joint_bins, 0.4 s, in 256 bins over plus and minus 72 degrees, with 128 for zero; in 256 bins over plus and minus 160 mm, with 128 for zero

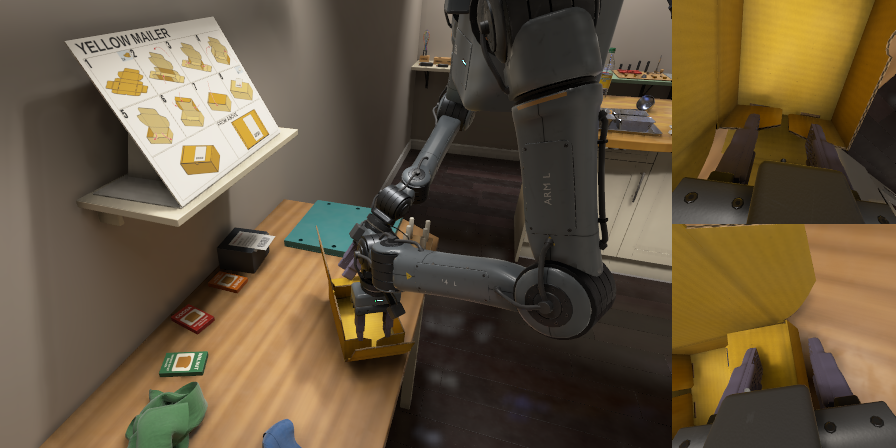R joints -5 34 -65 102 18 -37 43, 293 -57 913, 52 33 -79, 30 -93 -20, 50. L joints -17 23 -34 104 -30 -74 -3, 213 131 892, 1 0 -100, -95 -31 -1, 50. Torso joints 766. Base. Camera 195 824 1569, 12 -85 -51, -99 -14 0

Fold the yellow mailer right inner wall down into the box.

126 125 129 115 128 153 136 128 128 128 128 128 128 128 128 139 128 128 128 128
